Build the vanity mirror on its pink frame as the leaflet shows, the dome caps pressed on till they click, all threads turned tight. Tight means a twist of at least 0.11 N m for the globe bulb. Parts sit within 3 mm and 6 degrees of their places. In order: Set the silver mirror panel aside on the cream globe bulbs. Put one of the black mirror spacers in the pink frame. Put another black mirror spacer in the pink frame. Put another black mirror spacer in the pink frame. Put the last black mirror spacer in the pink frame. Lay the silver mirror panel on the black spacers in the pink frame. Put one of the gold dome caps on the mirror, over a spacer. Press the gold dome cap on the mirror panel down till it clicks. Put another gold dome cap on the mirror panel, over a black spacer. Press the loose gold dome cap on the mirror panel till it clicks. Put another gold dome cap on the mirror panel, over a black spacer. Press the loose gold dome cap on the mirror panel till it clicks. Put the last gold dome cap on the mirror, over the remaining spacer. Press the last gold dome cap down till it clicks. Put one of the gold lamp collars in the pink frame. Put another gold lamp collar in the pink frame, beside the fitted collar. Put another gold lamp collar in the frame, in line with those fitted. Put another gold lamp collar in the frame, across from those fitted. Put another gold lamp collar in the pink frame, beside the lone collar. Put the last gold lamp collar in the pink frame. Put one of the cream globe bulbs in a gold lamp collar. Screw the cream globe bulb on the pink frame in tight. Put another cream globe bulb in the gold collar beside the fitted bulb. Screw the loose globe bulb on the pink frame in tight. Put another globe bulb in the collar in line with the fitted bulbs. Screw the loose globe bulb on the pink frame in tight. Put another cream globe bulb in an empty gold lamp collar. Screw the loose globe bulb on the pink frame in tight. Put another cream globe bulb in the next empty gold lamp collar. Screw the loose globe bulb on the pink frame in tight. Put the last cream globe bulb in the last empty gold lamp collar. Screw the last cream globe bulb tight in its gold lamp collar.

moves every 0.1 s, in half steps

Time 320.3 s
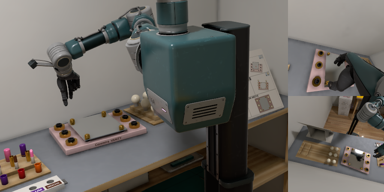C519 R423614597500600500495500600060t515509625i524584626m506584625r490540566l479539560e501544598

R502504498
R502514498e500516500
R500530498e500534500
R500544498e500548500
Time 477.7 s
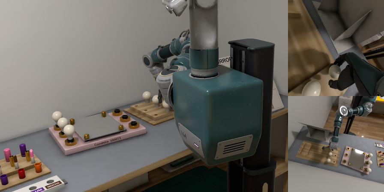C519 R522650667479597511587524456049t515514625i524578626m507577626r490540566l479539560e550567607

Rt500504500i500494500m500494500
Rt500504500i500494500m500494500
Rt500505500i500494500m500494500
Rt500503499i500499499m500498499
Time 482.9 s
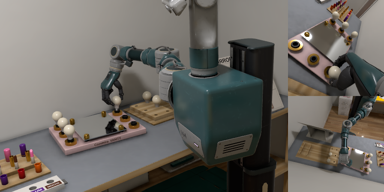C519 R462642665522597513417526451035t514519624i524569625m506569625r490543556l478542551e523586612

R500500500500582500500t501520496i499491497
R502498500500606500500t501521496i499489498m500491498
R502498500502616500500i499490498m500491498
R502498500502614502500
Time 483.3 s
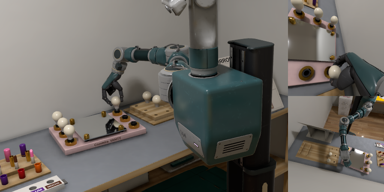C519 R462643665526597497404526513034t514520624i524570625m506569625r490543556l478542551e535583612

R500498500500612502500
R502498498500610500500
R502498498500608500500
R502500498500610500500
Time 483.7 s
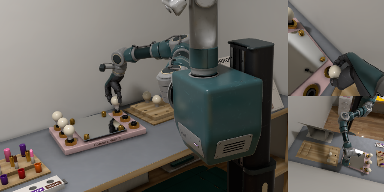C519 R462643665517597482433525570034t513521624i524570625m506569625r490543556l478542551e538573611

R502500496500614500500t503519496i498488497
R502500496500618498500
R502500496500622498500e443498505
R503500494498624500500
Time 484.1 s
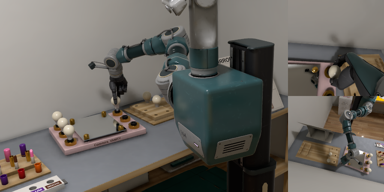C519 R462643665496597476514524596034t514520624i524570625m506569625r490543556l478542551e531567610

R503500494498624500500
R501500492498624500500
R501500492500624498500
R499500490500624498500
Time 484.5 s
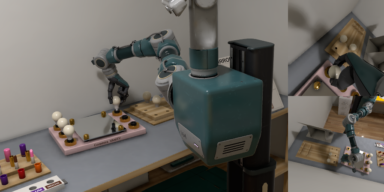C519 R463643665480597485576525561034t514520624i524570625m506569625r490543556l478542551e520570611

R499500490498624500500
R499500490498624500500
R497500492498618500500
R497500492498602500500t503520496m500490497
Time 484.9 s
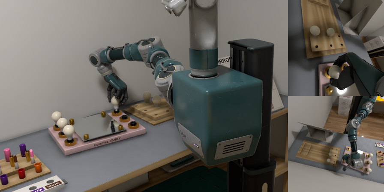C519 R462643665477597508593524473034t514520624i524570625m506569625r490543556l478542551e508576610

R497500492498576502500
R499500494500540502500
R501500494500514500500
hold
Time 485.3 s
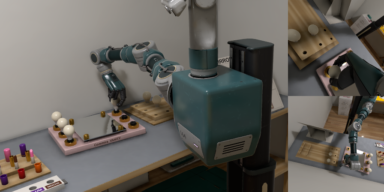C519 R462643665481597516578525443034t515520624i524569625m507568625r490543556l478542551e503579610

hold
R502494500t502518496i499491497m499492497
R504492502t501507499i499496499m500497499
R504494500500498502500t500499500i499500500m501500500
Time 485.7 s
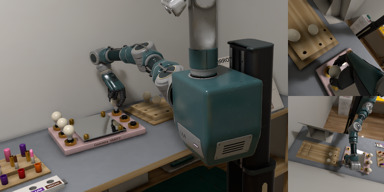C519 R462643665482597515579524443034t514521624i524570625m506570626r490543556l478542551e502579610

R504494500500494502500t500498500i499500500m501500500
R504494500500482500500t500497500i500501500m500500499
R502498498500464500500t500498500m500502500
R504500498502430500500t501496500i501505500m500505500r500500501
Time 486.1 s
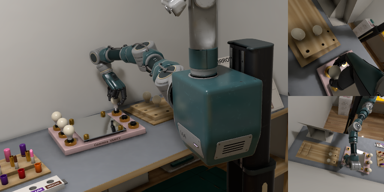C519 R462642666480597513583524450038t514517625i523572625m507570626r490543556l478542551e503578610

R506498501502398500500t501492500i500510500m500511500r500499502l500499501
R504496500500380500500i500510500m499511500r500498506l500498505
R502498502500376500500t500496500r500499504l500499504
R500500502500374500500i500503500r500499506l501499506e554482505
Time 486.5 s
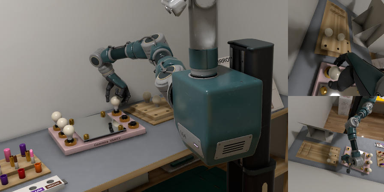C519 R462642666477597494594524526057t515510625i524582625m506582626r490541560l478540554e514571611

R498498502500374500500r500499505
R496498500498376500500l501499504
R496498500500376500500l500500502
R496500498500376500500r500500501
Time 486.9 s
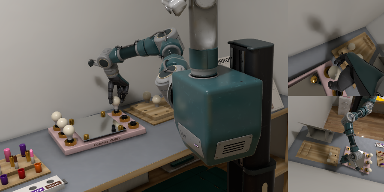C519 R462642666490597477540525588058t515510625i524583625m506583626r490540565l479539559e527568611

R496498498500376500500
R496498498500380500500
R496498498500384500500
R496498496500388502500
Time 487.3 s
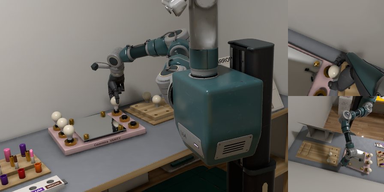C519 R462642665511597477461525588058t515510625i524583626m506583626r490540566l479539559e536570611

R497500494500390502500
R499498494502390500500
R497500494502390500500
R499498492500388500500
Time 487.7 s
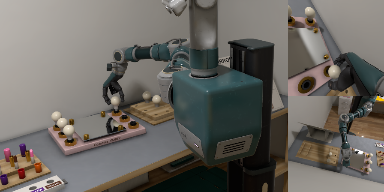C519 R462642665523597491410525537058t515510625i524583625m506583626r490540566l479539559e537579611

R499500492500384500500
R501498492500382500500
R501498492500378500500
R501498492502376500500
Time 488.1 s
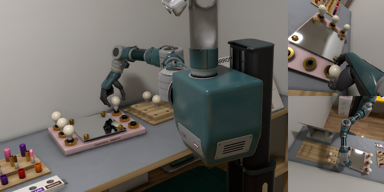C519 R462642666523597510412525460058t515510625i524583625m506583626r490540566l479539559e525585613

R503498492502374500500
R505498492500378498500
R505498492500392498500
R505498492500416498500
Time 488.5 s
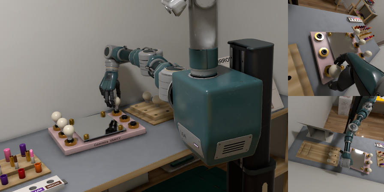C519 R461642666508597524470525408058t515510625i524583625m506583626r490540566l479539559e505585610

R507498493500452498500
R507498493500482500500
R505498492502496500500
hold
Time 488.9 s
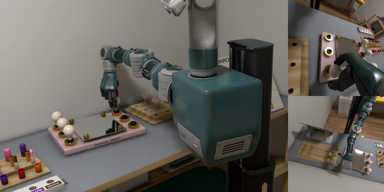C519 R461643666503597525491525404058t515510625i524583625m506583626r490540566l479539559e499585609

R505496490
hold
hold
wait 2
Rt500503500i500497500m500496500
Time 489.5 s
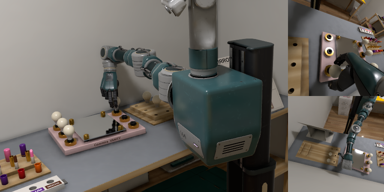C519 R462642666503597526491526404058t515510625i524583626m506583626r490540566l479539559e501585609

Rt500505500i500495500m500495500
Rm500494500
Rt500504500i500495500m500494500
Rt500504500i500495500m500494500
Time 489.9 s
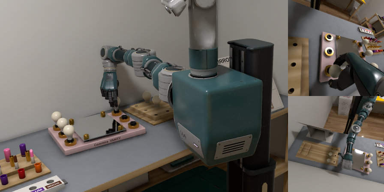C519 R462642666503597526491526404048t515515625i524578626m506577626r490540566l479539559e501585609

Rt500504500i500495500m500494500
Rt500504500i500494500m500494500
Rt500504500i500494500m500494500
Rt500500499i500494500m500494500
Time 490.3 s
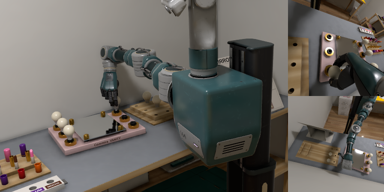C519 R462642666503597526491526404038t515517625i524571626m506570626r490540566l479539559e501585609

Rt500506499i500498499m500497498
Rt501515497i499496498m500495497r500500498l500500498
Rt502523496i499493498m500493497r500500497
R503496492500506500500t502522495i499491498m500492497l501500497
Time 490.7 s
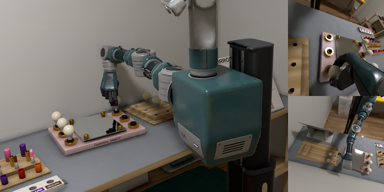C519 R462642666503597526491526404035t515520624i524571625m506569625r490540563l478539558e501585609

R501496490500524500500i499490498m500490497r500500497
R501496488500550500500r500500497l501501498
R503496490500582500500t501519496l501501498
R501498492500608502500r500500497l500500498
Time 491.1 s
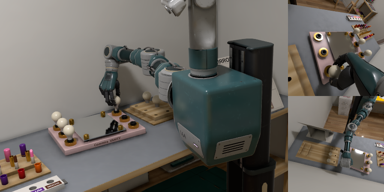C519 R462642665514596523452526416035t515520624i524571625m506569625r491540561l479540555e509585611

R498498496500622502500l500500498
R498498498500624502500r499501497l500500498
R498500500500624502500
R498500500500622502500l500501498
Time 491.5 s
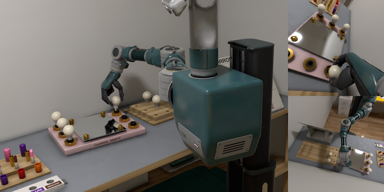C519 R462642665525597505405526482035t515520624i524571625m506569625r490541558l479540553e528585612

R500500500500618502500
R500500502500614500500i498490498r500501499
R500500502500612500500
R500500500500610500500
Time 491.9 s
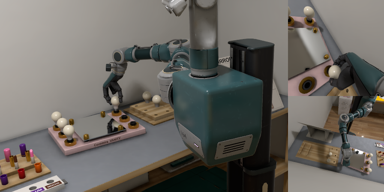C519 R462642665521597486420526555035t515520624i524571625m506569625r490542557l478541551e538579611

R502498500500610502500r500501499l500501499
R504500500500612500500
R504500498502614500500
R502500498502618500500
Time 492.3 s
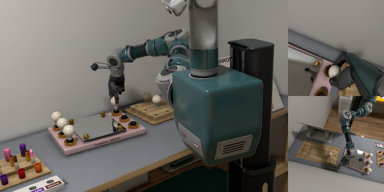C519 R462643664505597476481525595035t515520624i524571625m506569625r490542556l478542551e535569610

R504498498500622500500
R504498498500624500500
R506500497500626500500
R506500497500626500500e435526506
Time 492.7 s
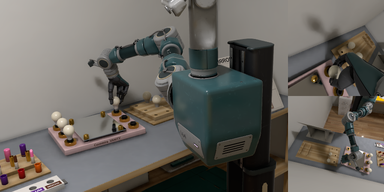C519 R462643665484597481560525576035t515519624i524570625m506568625r490542556l478542550e525567611

R506498497500624500500
R505498494500624498500
R505500492500624498500
R505500492500624498500
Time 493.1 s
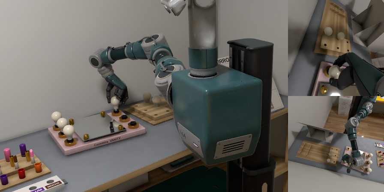C519 R462643665476597500597524504035t515520624i524570625m506569626r490542556l478542550e513572611

R505498492500616500500
R503496492498602500500
R503496494498574500500
R505496494498538500500
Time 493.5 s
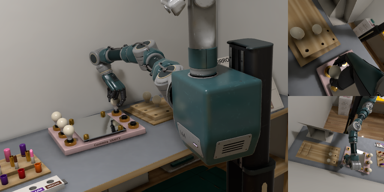C519 R462643665480597514583524450035t514520624i524570625m506569626r490542556l478542550e504578610

R507496495500512500500
R506496497
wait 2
R504496496t503516497i499492498m500492497r500501500
Rt501506499i500497499m500497499
